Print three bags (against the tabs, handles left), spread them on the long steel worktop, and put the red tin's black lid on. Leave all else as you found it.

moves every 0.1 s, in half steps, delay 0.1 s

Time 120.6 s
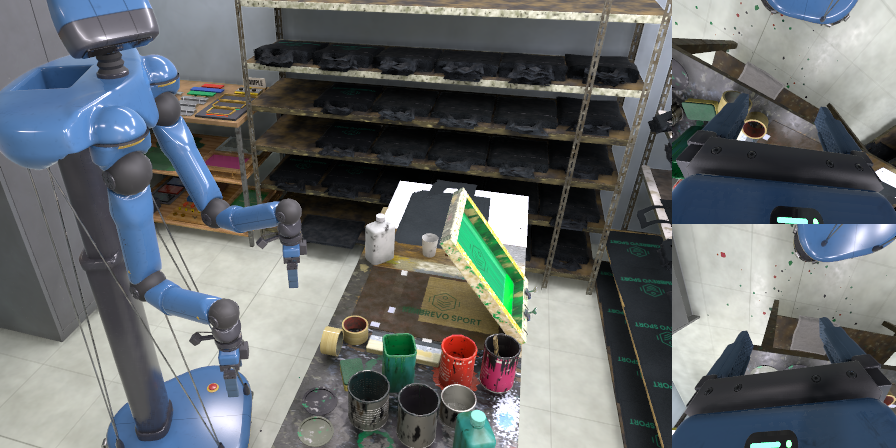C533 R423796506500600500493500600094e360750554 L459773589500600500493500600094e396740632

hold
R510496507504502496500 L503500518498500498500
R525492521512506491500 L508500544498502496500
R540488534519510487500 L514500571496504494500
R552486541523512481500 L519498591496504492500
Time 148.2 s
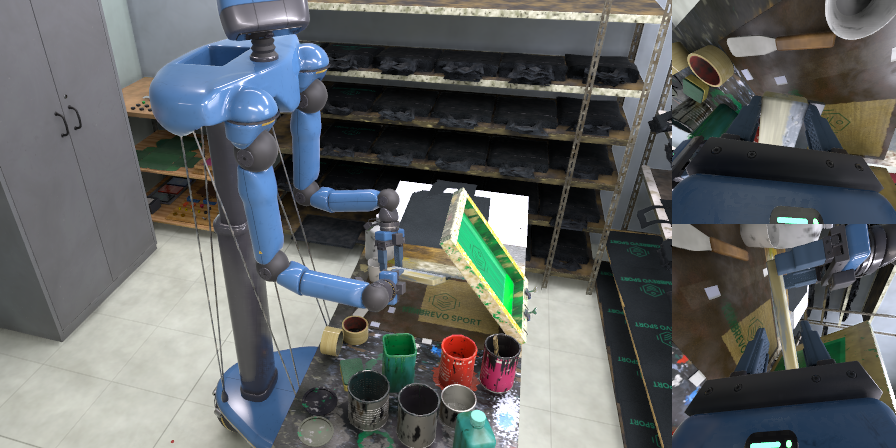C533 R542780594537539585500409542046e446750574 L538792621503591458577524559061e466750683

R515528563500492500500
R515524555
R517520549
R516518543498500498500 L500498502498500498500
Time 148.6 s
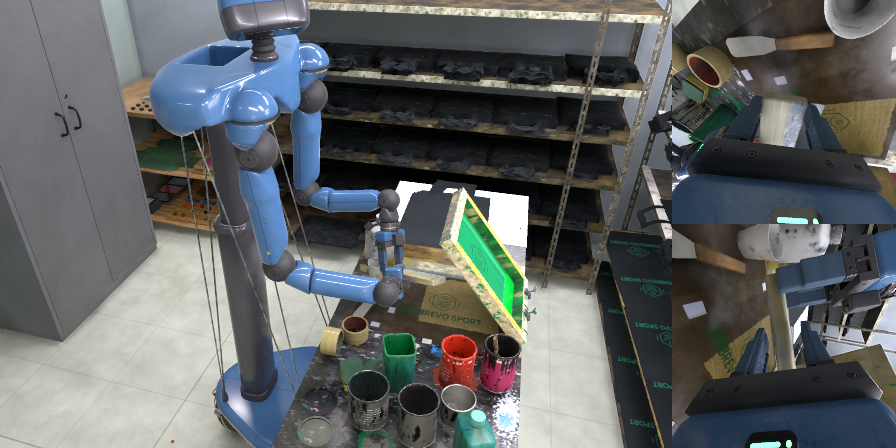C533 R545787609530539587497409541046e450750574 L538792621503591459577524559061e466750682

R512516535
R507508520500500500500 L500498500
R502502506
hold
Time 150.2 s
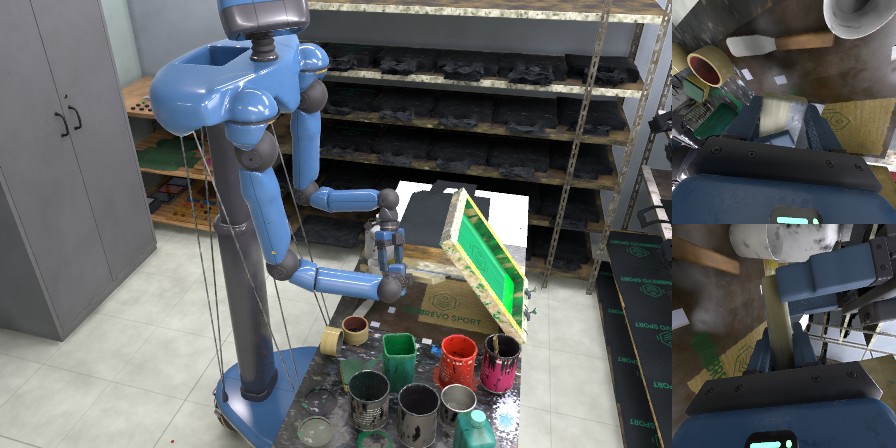C533 R548791616530539587497409542026e453750574 L538792621504591458578524558061e466750683

hold
hold
hold
R500496500
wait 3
L498502500502500500515
hold
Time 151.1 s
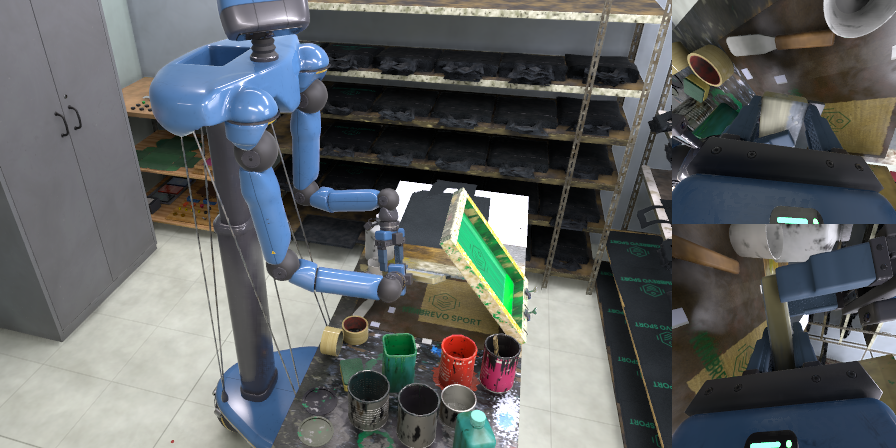C533 R548791616530539587497409542026e453750574 L538792621504591458578524558061e466750683

hold
hold
hold
L500500500500500500500
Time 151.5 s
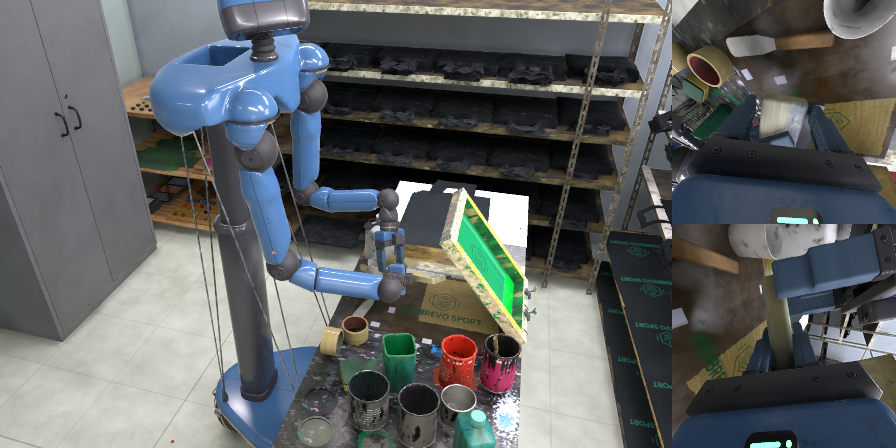C533 R548791616530539587497409542026e453750574 L538792621504591458577524559076e466750683

L500486506
L499460518
L512450537506504498500
L539458556516512491500
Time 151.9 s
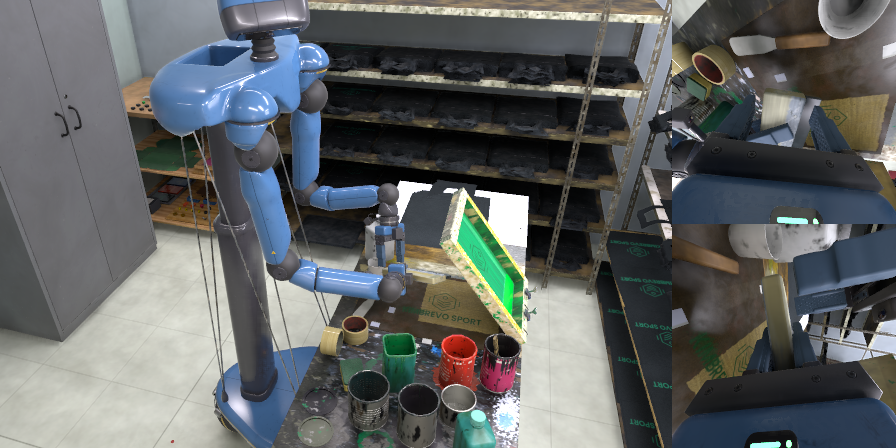C533 R548791616530539587497409542026e453750574 L538786624504591459578523558076e466750683

L559472565521518487500
L571488566525520485500
R500492496502504502500 L576498568527522485500
R495478490504512506500 L576498570527522485500
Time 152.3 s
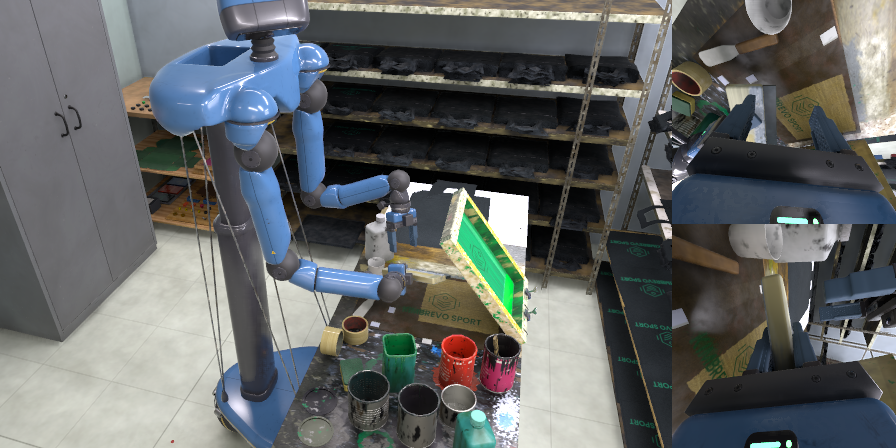C533 R548790616530539587497409541026e453750574 L551781638509596473587506550076e473750679

R493464482506520508500 L574502574525524485492
R489454477511526511500 L570508581523528487500
R489448475513530513500 L565514587522530491500
R491448474511530513500 L561520591520532495500
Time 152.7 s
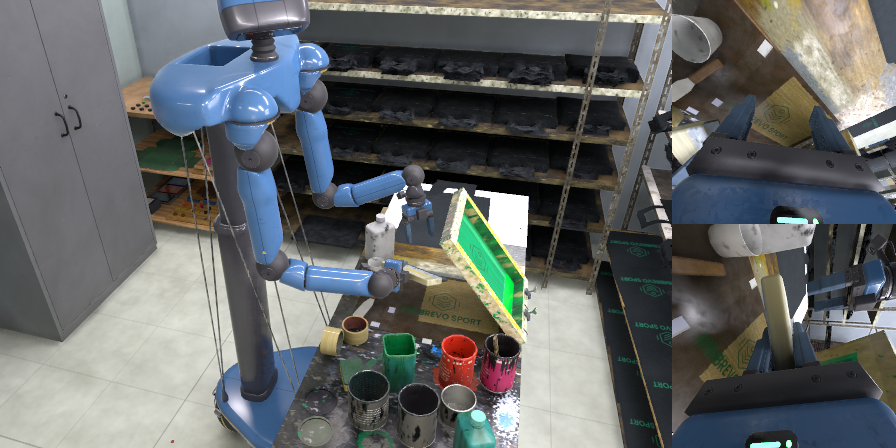C533 R546782612541536583511407535026e445750575 L567783655514598488595490531071e483750677

R491448472511530513500 L555526593516532499500
R491450472513530513500 L547532596512534503500
R491450472513530513500 L541536596508534508500
R490450470511530513500 L537538596508534508500
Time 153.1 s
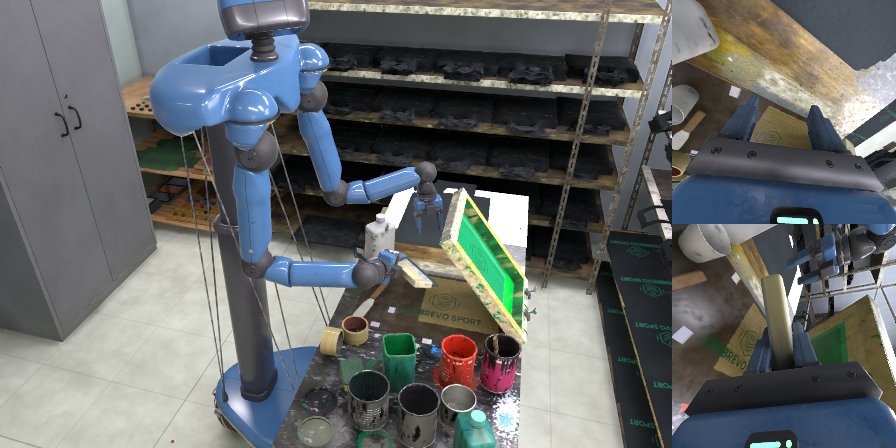C533 R544771606556534575529407521026e434750577 L579789675511599494599489505068e493748678

R492450462511528515500 L535540596508534508500
R494452452513528515500 L535540596509534510500
R497454438513528513500 L532534586508530508500
R500456424515528513500 L528526569506524506500
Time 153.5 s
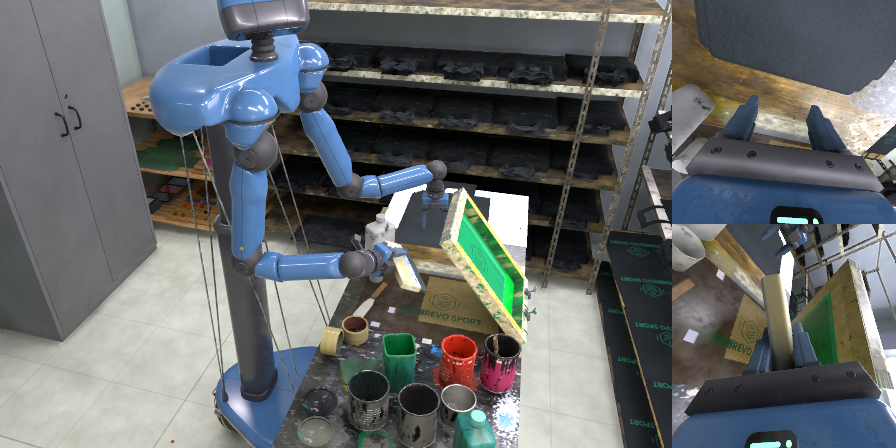C533 R542760596568535564543410505026e427749580 L587797696503600498598497480068e505745683

R499460412515528515500 L516518545504516504500
R501460404515526515500 L507506520502508502500
R501460402515526515500
R503462400513526515500
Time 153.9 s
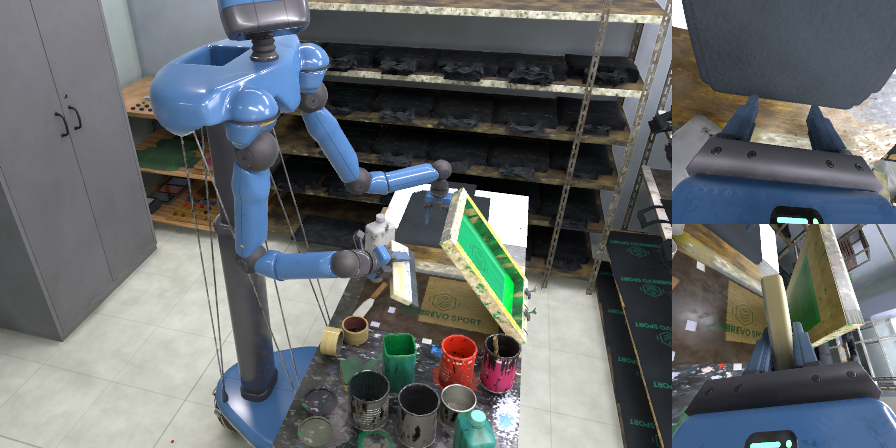C533 R542751576576537553552416484026e429749582 L590801704500600500595500470068e512742687

R503462400513526515500
R503462402515526515500
R501466412513524513500
R502472430509518512500
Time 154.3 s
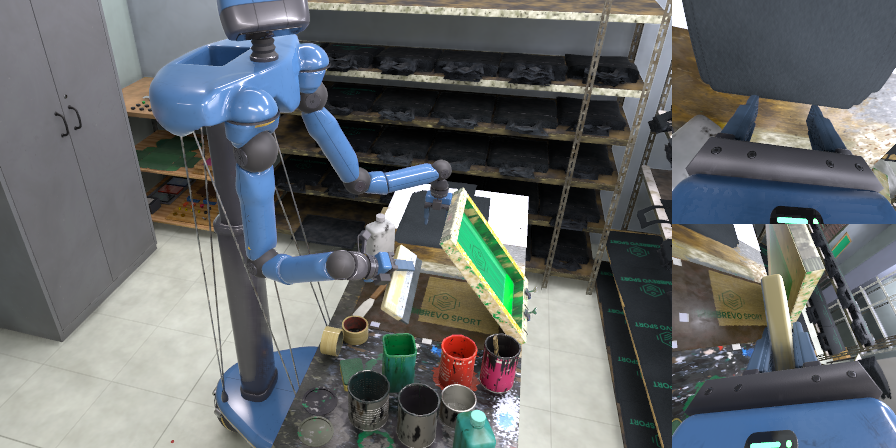C533 R543743554581540542556425464026e438750579 L590801704500600500595500470068e512742687

R502482454504512508500
R501492480
R500498496500500500500
R498498502 L498500502
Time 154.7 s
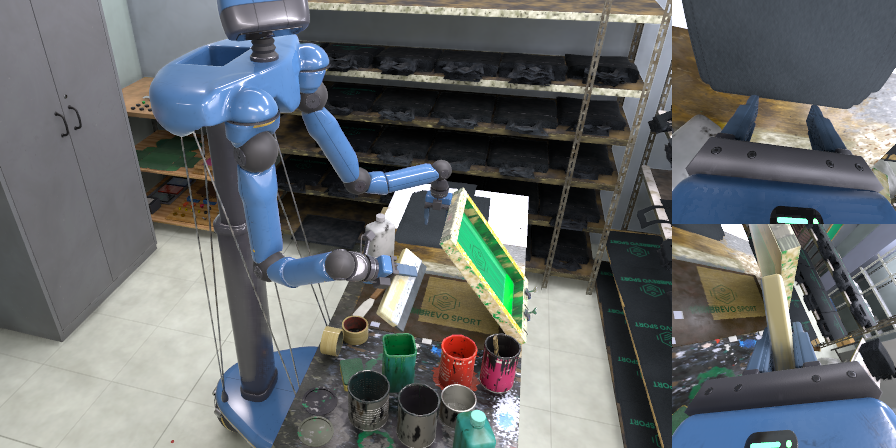C533 R543740546582543537556430457026e443750574 L590801704500600500595500470068e512742687

hold
hold
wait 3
R500500500
hold
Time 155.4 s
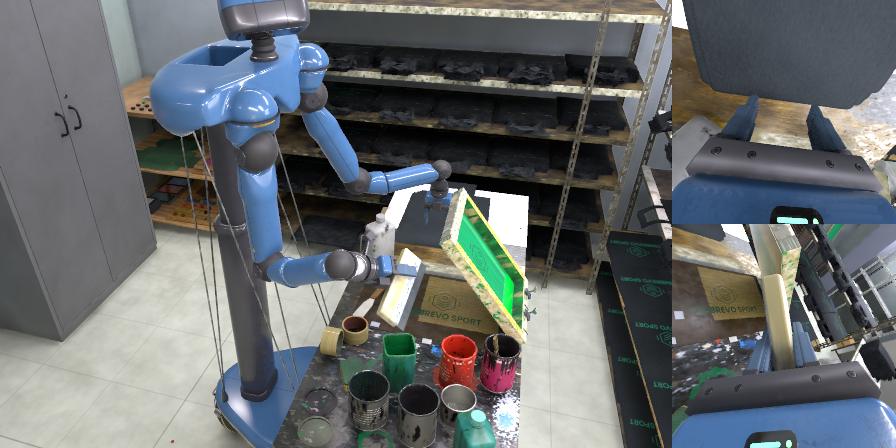C533 R543740546582543538556429457026e443750574 L590801704500600500595500470068e511742687

hold
hold
L494520492
L487544487500498500500
L483564481500496500500
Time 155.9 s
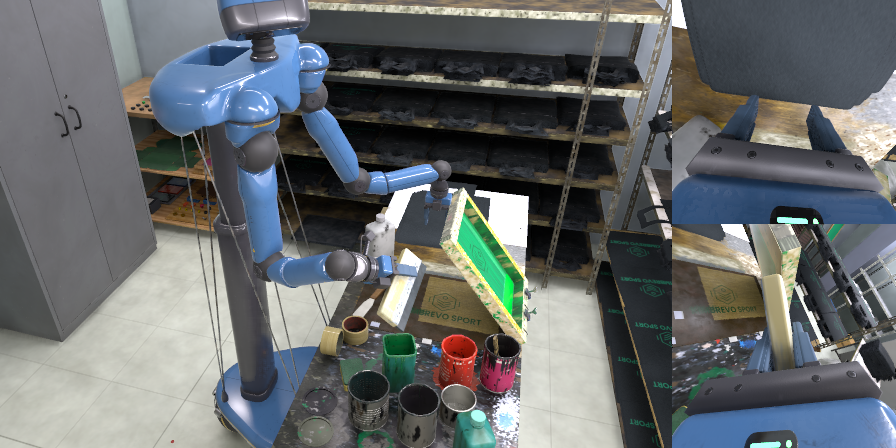C533 R543740546582543538556429457026e443750574 L589802703500600500595500470068e511742687

L481572477500496500500
L483566483
L490550491500498498500
L496534496
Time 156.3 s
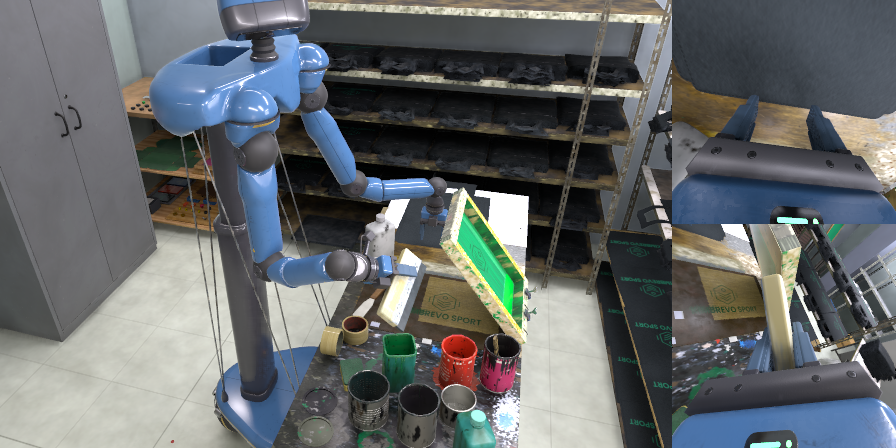C533 R543740546582543538556429457026e443750574 L585817699499600500596501472068e508743685

L498524500
L500512500
hold
L500502500
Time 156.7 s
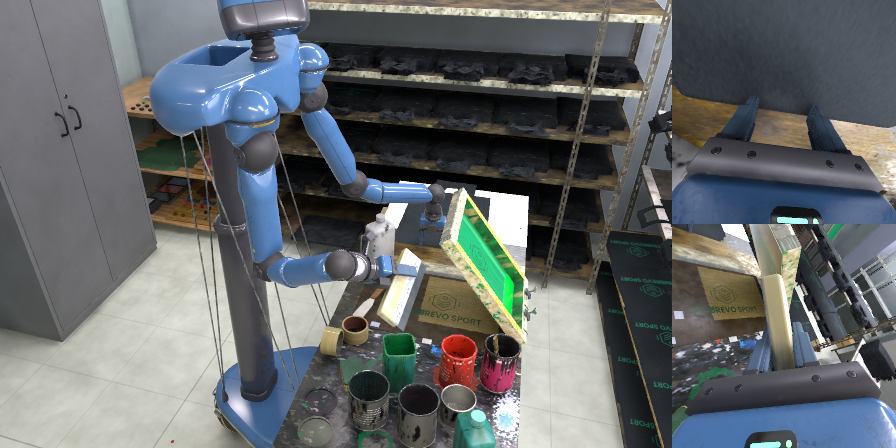C533 R543740546582543538556429457026e443750574 L585823699500600500596500473068e509743685

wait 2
L500506500500500500490
L500508500500500500490
L500508500500500500490
hold
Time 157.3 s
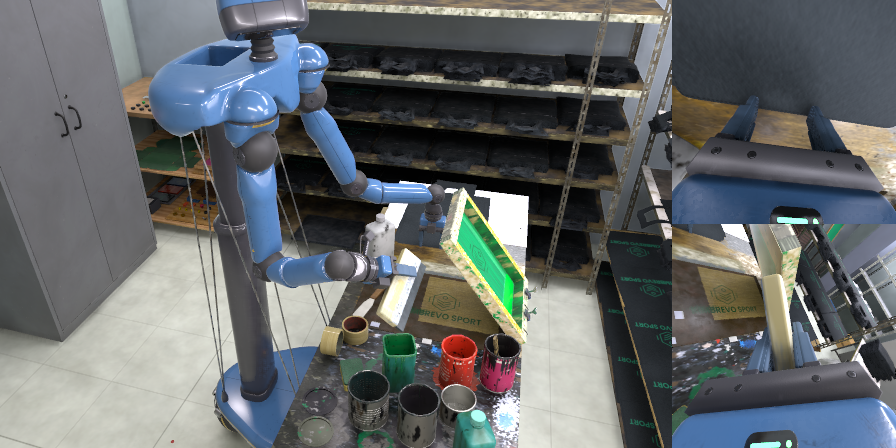C533 R543740546582543538556429457026e443750574 L585823699501600501596500473068e509743685

L500508500498500500490
L498508502498500502490
L498508502500500502490
L498508500500500500490
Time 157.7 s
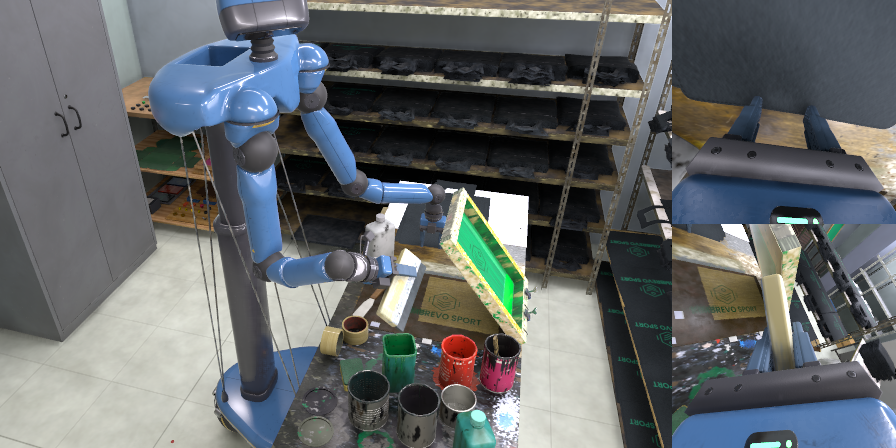C533 R543740546582543538556429457026e443750574 L585823699500600500596500473058e509743685

L496508500498500500490
L496508502498500500490
L498508502500500500490
L500508500500500502490
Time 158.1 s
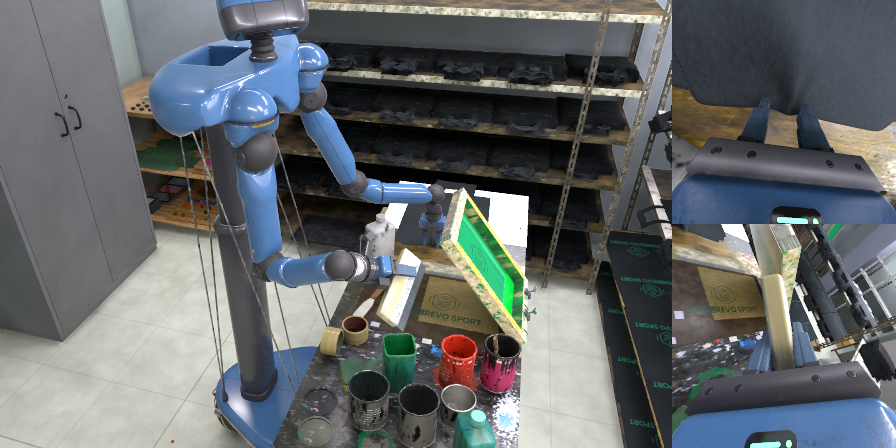C533 R543740546582543538556429457026e443750574 L585823699501600501596500473033e509743685

L500508500498500502490
L500508500498500500490
L500508500498500500490
L498510500498500500490
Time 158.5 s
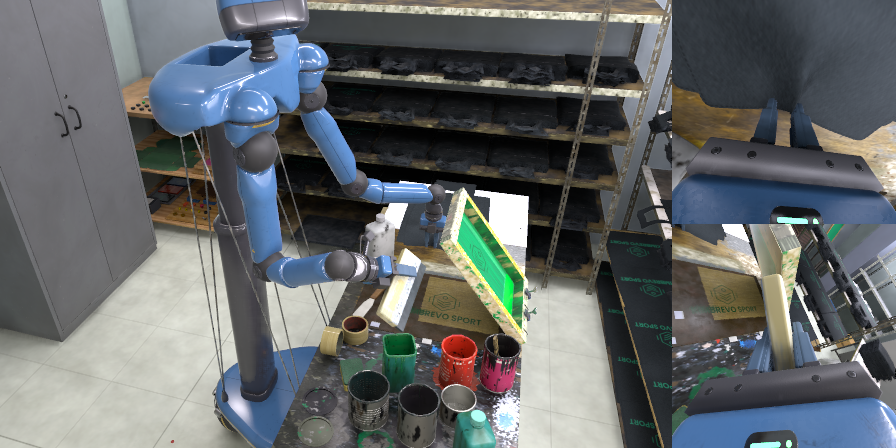C533 R543740546582543538556429457026e443750574 L585822699500600501596500473016e509743685

L498510500498500500492
L496508500500500500493
hold
hold
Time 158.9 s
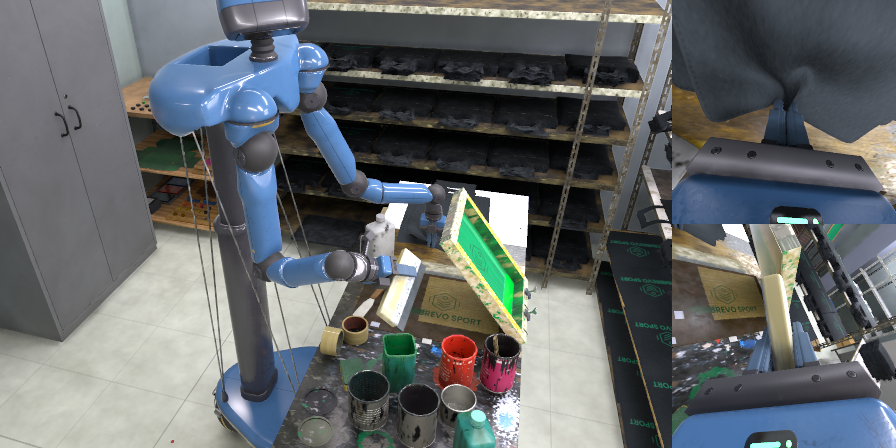C533 R543740546582543538556429457026e443750574 L585823699501600501596500473006e509743685

hold
hold
L500500494488500503500
L499492486478500505500
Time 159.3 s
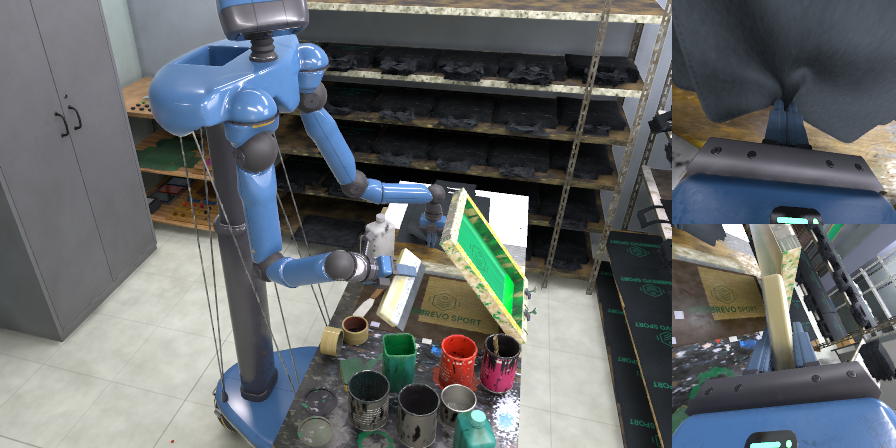C533 R543740546582543538556429457026e443750574 L585822698500600500596500473005e509743685

L501482480470502508495
L501472474464500508500
L503466472464500506500
L502466468464500506500
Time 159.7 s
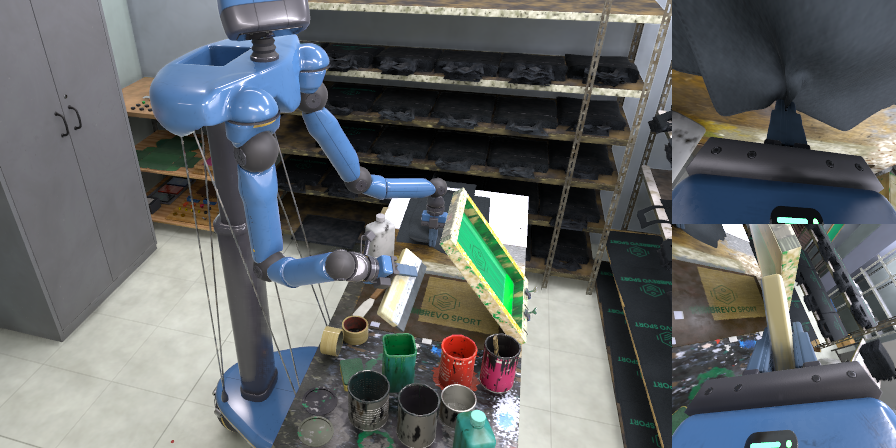C533 R543740546582543538556429457026e443750574 L585818693495597477596498473002e512741688

L509466449464494508500
L518470431466488506500
L528478414474484503500
L531486402482480503500
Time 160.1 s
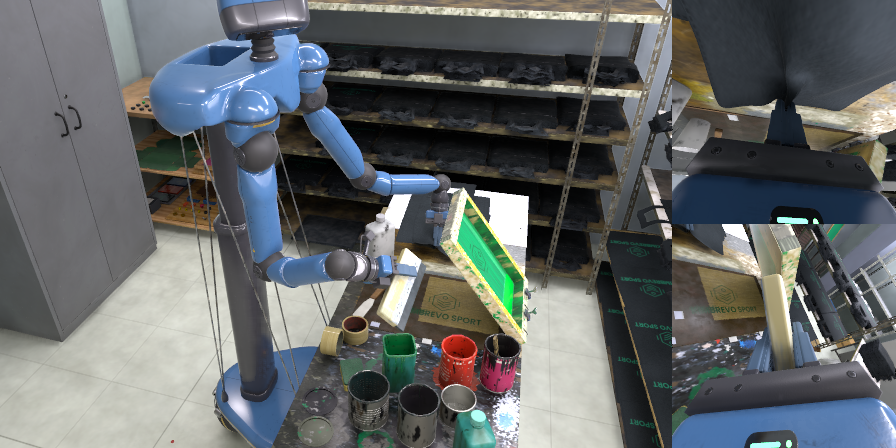C533 R543740546582543538556429457026e443750574 L588811681494588453598496480002e517739690

L529490396486478503500
L523492395490480501500
L511494395492484500500
L497496396494488500500
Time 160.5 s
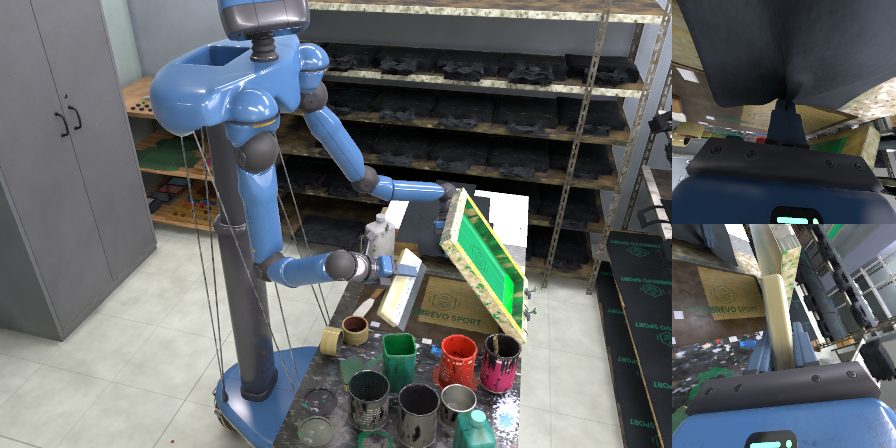C533 R543740546582543538556429457026e443750574 L594809658500583445600497495002e518739684

L485498399
L475500399498498498500
L471502399
L467502402
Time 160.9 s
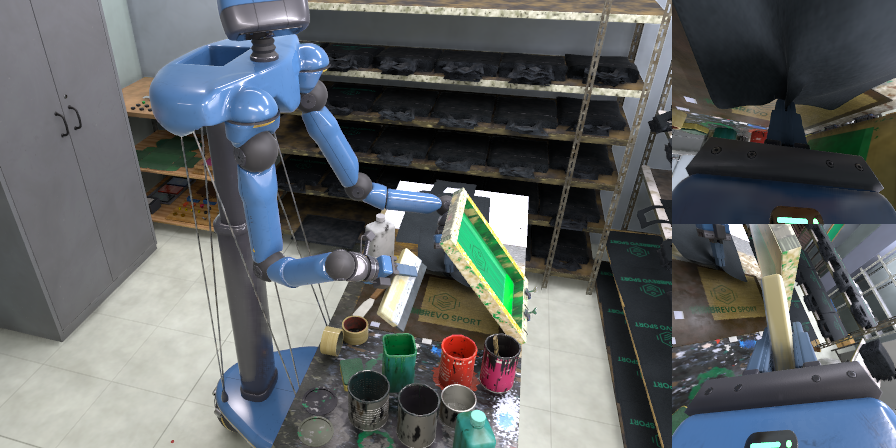C533 R543740546582543538556429457026e443750574 L590809635503582443600496499002e512742676

L467500402
L467500402
L469500401
L467500402
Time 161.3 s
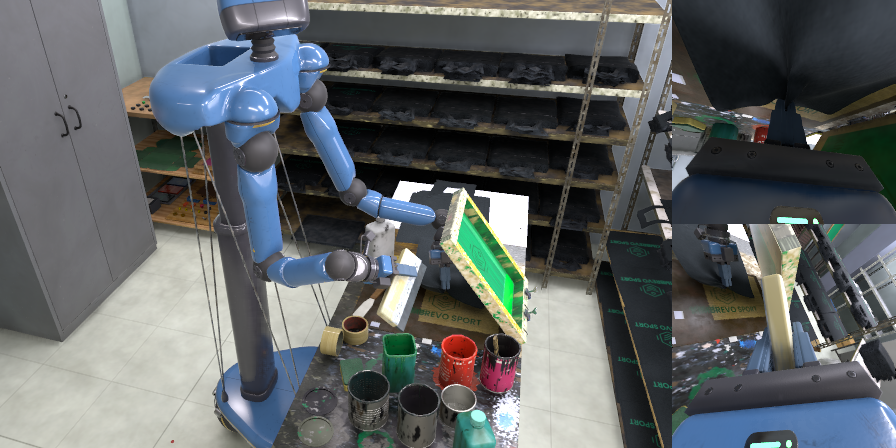C533 R543740546582543538556429457026e443750574 L583809612503582443600496499002e507743669

L463500404
L461500408
L466500426
L473500447
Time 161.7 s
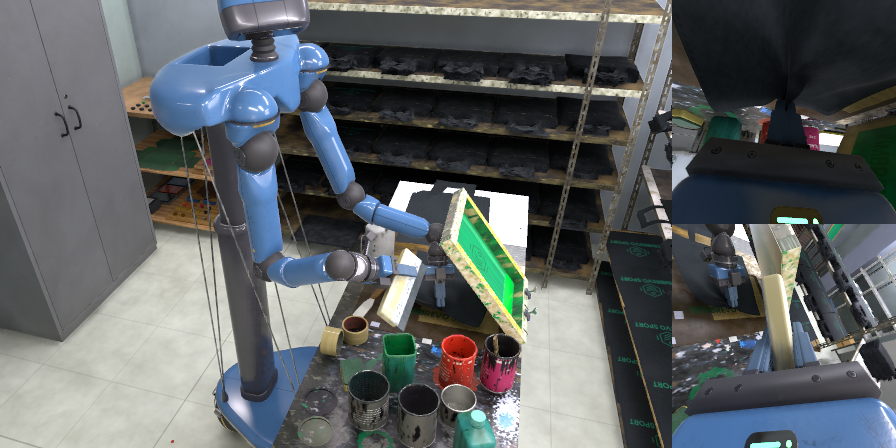C533 R543740546582543538556429457026e443750574 L575810591503582443600496499002e505743662

L485500473
L496498492
hold
hold
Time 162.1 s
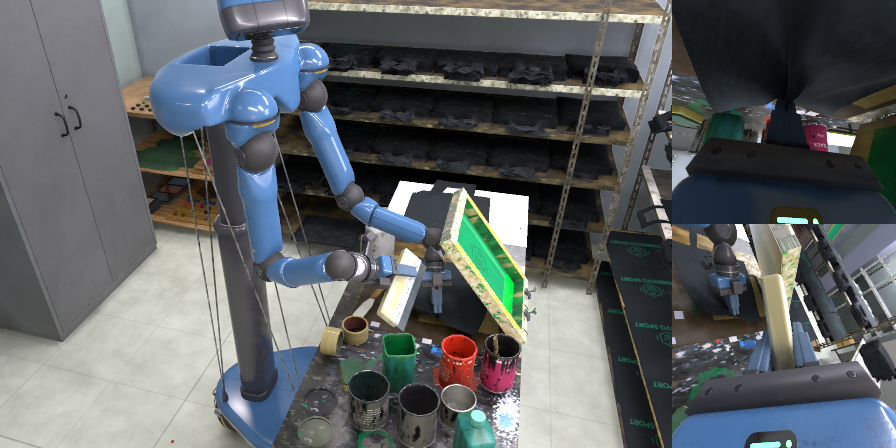C533 R543740546582543538556429457026e443750574 L572810586503582443600496499002e504743660

hold
hold
L480500501
L462502500
L455508490
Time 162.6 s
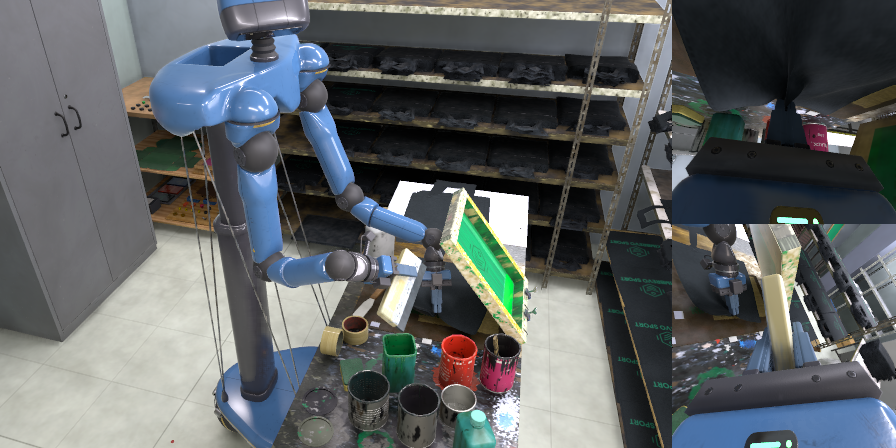C533 R543740546582543538556429457026e443750574 L571810586503582443600496499002e503744661

L463512478
L482516469498500502500
L506518466496500502500
L522514469496500500500
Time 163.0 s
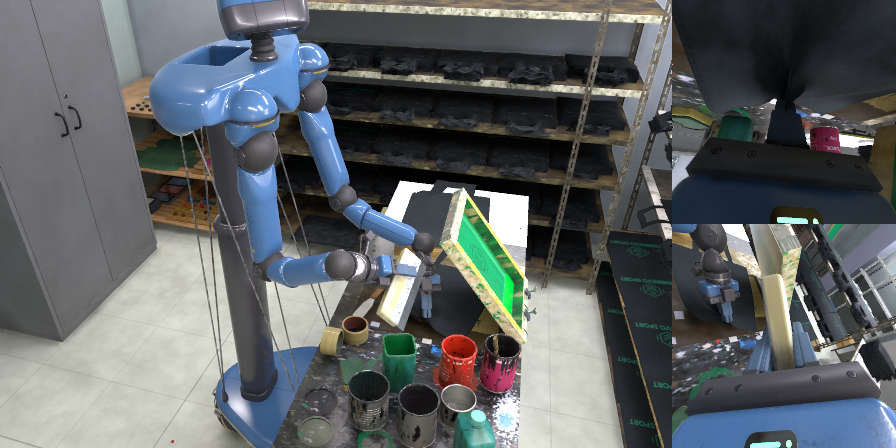C533 R543740546582543538556429457026e443750574 L564812582502582442600497499002e499745660

L527508479496500498500
L517502489
hold
hold
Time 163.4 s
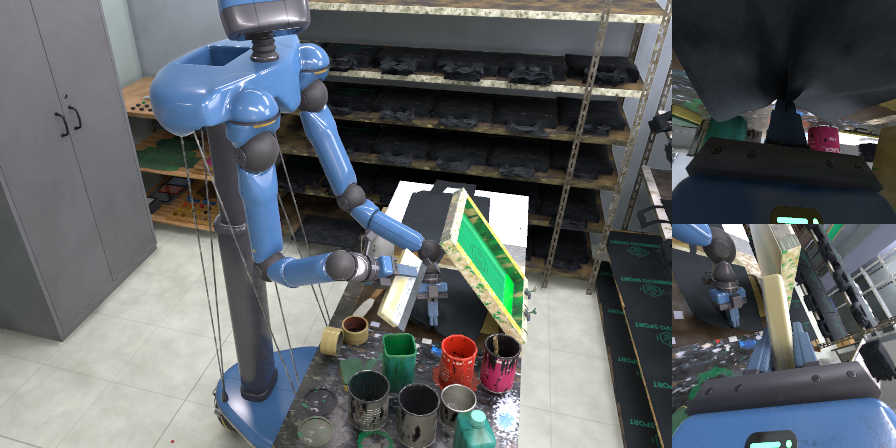C533 R543740546582543538556430457026e443750574 L568815577502580440600497499002e505742656

hold
hold
hold
hold
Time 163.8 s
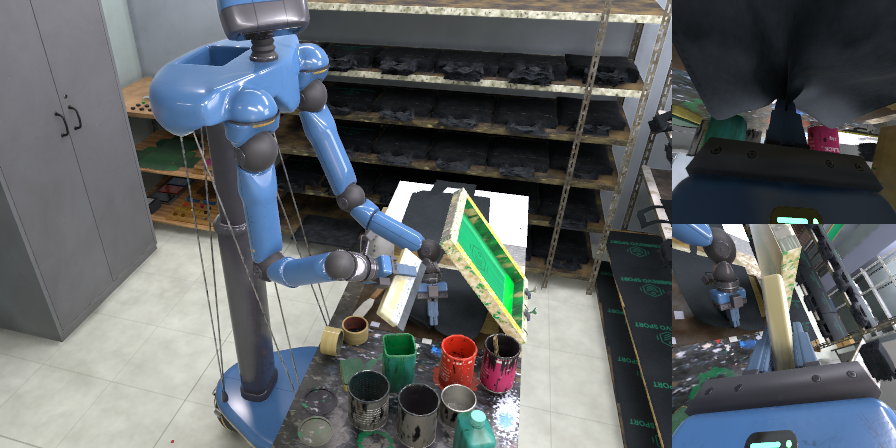C533 R543740546582543538556429457026e443750574 L568815577502580440600496499002e505742656

hold
hold
hold
hold
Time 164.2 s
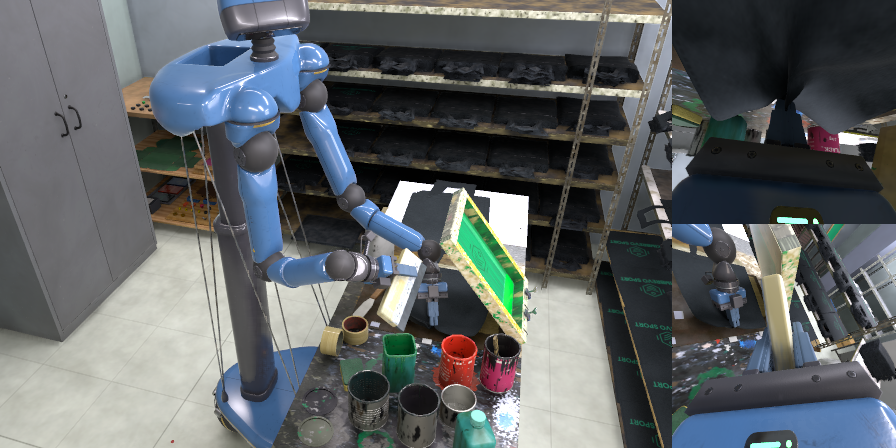C533 R543740546582543538556429457026e443750574 L568815577502580440600496499002e505742656

hold
hold
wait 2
L500498500500500500540
L500498500500500500540
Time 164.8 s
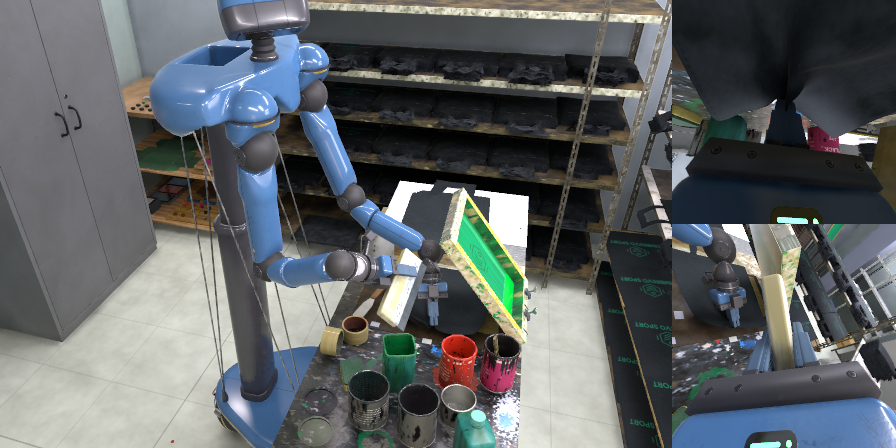C533 R543740546582543538556429457026e443750574 L568815577502580440600496499002e505742656

L500500500498500500540
L498500502498500500540
L498500502500500500540
L500498500500500500531
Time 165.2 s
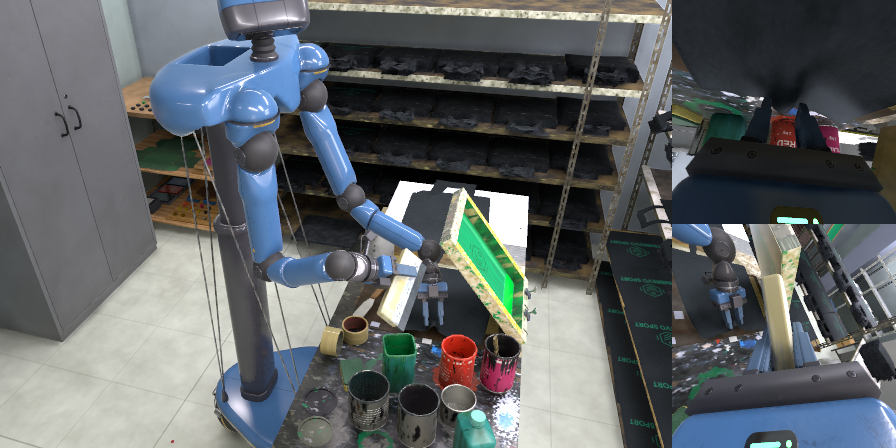C533 R543740546582543538556429457026e443750574 L568815577502580440600496499041e505742656

hold
hold
hold
hold
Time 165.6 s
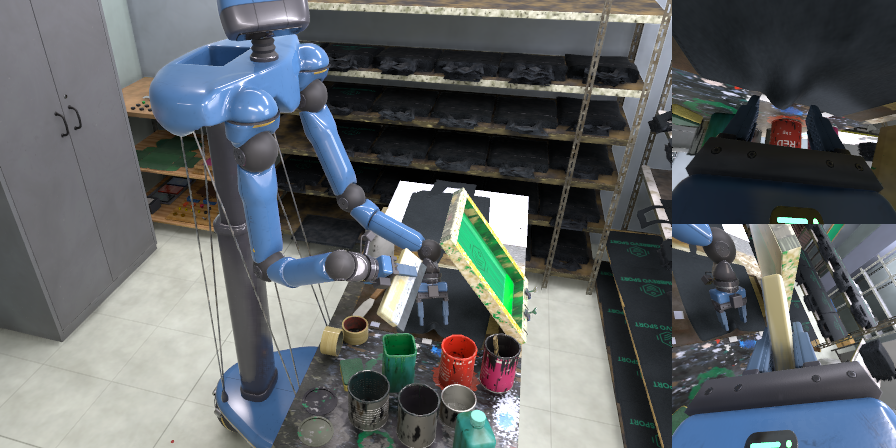C533 R543740546582543538556429457026e443750574 L568815577502580440600496499066e505742656

hold
L496490504504506496500
L490476509506514492500
L487466513507522488500
L483458517509528484500
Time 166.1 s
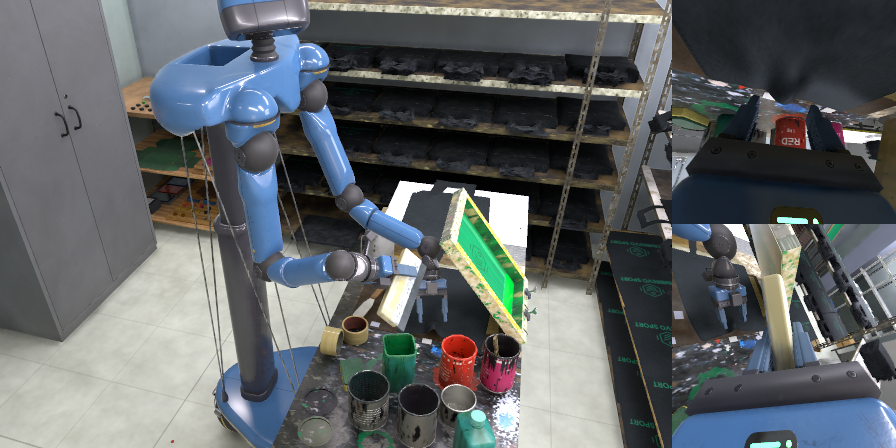C533 R543740546582543538556429457026e443750574 L567811578501581442599492491066e504742657

L477446521511518483500
L473434525509502484500
L471436524503484486500
L473446521499470490500
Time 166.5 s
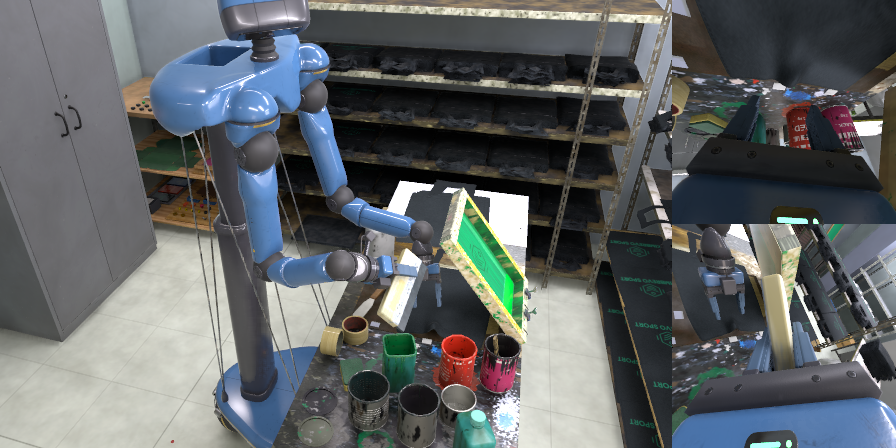C533 R543740546582543538556429457026e443750574 L562798583508585448597480483066e496746662

L475452519498464492500
L477454519498464492500
L477454519498464492500
L477454519498464492500
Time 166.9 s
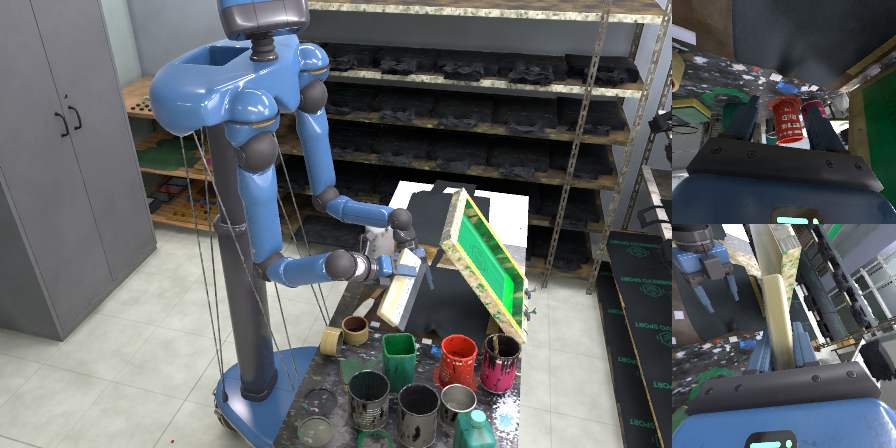C533 R543740546582543538556429457026e443750574 L556788588527583451596474509066e484749669

L477454519498464492500
L477454521498464492500
L481450521496464492500
L485444517494466494500
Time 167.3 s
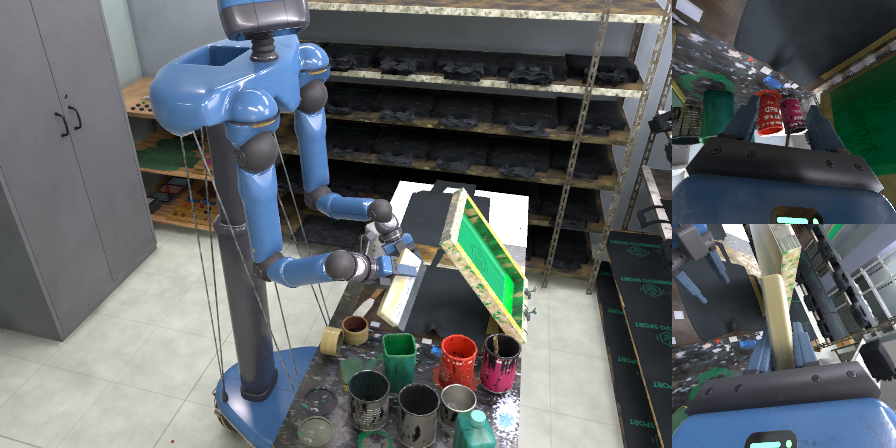C533 R543740546582543538556429457026e443750574 L552777592545580460588468536066e477750675

L493440514492466498500
L501434510490466501500
L510428505486466503500
L518426503482468507500
